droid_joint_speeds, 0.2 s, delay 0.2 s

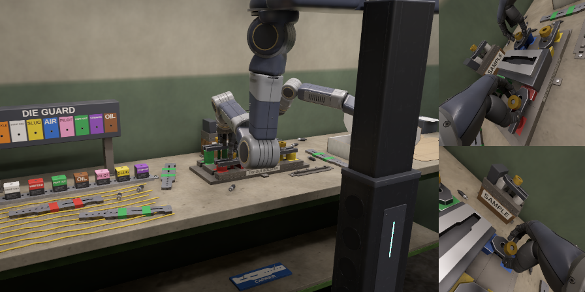R joints 33 34 -66 84 14 -65 29, 558 -117 110, 0 -1 -100, 99 12 -1, 38, tips 15 20 125, 24 74 126, 6 74 125, -10 41 65, -22 40 58. L joints 38 6 -46 98 22 -70 -28, 456 109 90, 0 -1 -100, -81 58 0, 38, tips 15 -20 124, 24 -73 125, 6 -73 126, -10 -41 65, -22 -40 58. Torso joints 742. Base. Camera -778 804 518, 85 -45 -27, -46 -89 1

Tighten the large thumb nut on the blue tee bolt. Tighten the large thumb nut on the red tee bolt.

[0.00, 0.43, -0.04, -0.53, 1.66, 0.03, -2.22, 0.60, 0.000, 0.000, 0.000, 0.000, 0.000, 0.000, 0.000, 0.000, 0.000, 0.000, 0.000, 0.000, 0.004, -0.005, 0.007, -0.50, 0.13, -0.25, -0.06, -1.37, -0.44, 2.46, 0.60, 0.000, 0.000, 0.000, 0.000, 0.000, 0.000, 0.000, 0.000, 0.000, 0.000, 0.000, 0.000, -0.002, 0.005, 0.003, 0.000, 0.000, 0.000, 0.00]
